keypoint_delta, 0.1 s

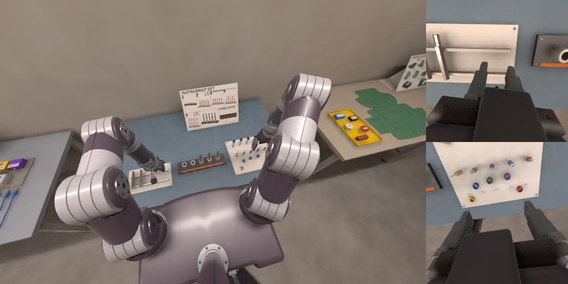R 281 699 422, 0 100 -1, 97 0 24, 94. L -316 795 318, -6 98 16, 100 5 7, 34. Base. Camera 888, 0 84 54, 100 0 0

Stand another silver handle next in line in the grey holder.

R500500500 L476498505504502484504504482 B500500500
